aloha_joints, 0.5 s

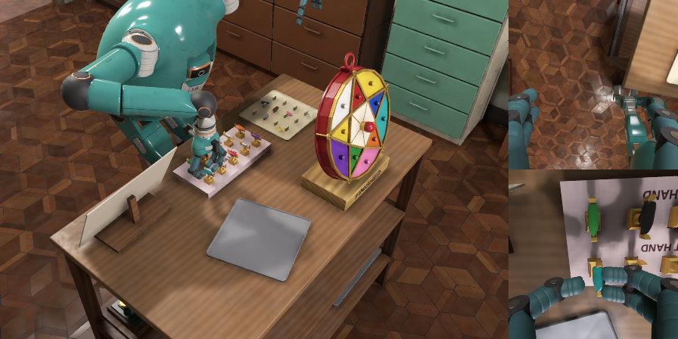R joints 107 106 -80 121 -79 79 138, 421 -375 60, 1 0 -100, 15 99 0, 17, tips 0 -18 130, 12 16 129, -12 16 131. L joints 114 115 -60 122 -62 103 -51, 361 379 211, 1 0 -100, 0 -100 0, 126, tips 0 75 145, 12 -74 147, -12 -74 147. Torso joints 364. Base. Camera 1063 -1255 1090, -35 64 -68, 87 50 2
[1.992, 2.000, -1.046, 2.124, -1.086, 1.793, -0.884, 1.00, 0.000, 0.075, 0.145, 0.012, -0.074, 0.147, -0.012, -0.074, 0.147, 1.860, 1.845, -1.400, 2.112, -1.386, 1.386, 2.409, 0.13, 0.000, -0.018, 0.130, 0.012, 0.016, 0.129, -0.012, 0.016, 0.131, 0.364, 0.000, 0.000, 0.000]

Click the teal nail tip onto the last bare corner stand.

[1.992, 2.001, -1.045, 2.124, -1.086, 1.794, -0.884, 1.00, 0.000, 0.075, 0.145, 0.012, -0.074, 0.147, -0.012, -0.074, 0.147, 1.858, 1.842, -1.402, 2.113, -1.390, 1.386, 2.413, 0.14, 0.000, -0.018, 0.130, 0.012, 0.018, 0.132, -0.012, 0.017, 0.130, 0.364, 0.000, 0.000, 0.000]
